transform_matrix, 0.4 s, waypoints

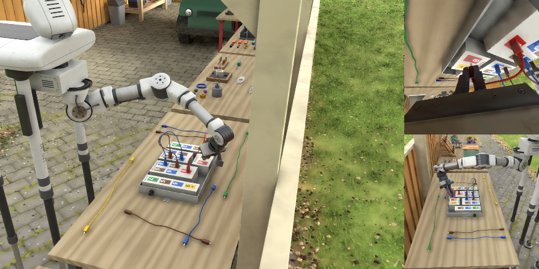R 773 115 98, -43 44 -79, -71 -71 -1, 12. Base. Camera 1152 -1315 1026, -24 84 -48, 96 28 2
matrix: 0.562 -0.707 -0.429 0.773 -0.554 -0.707 0.438 0.115 -0.614 -0.009 -0.790 0.098; gripper: 0.012
base: 0.000 0.000 0.000

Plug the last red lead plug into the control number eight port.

matrix: 0.562 -0.709 -0.426 0.773 -0.557 -0.705 0.439 0.115 -0.612 -0.010 -0.791 0.092; gripper: 0.000
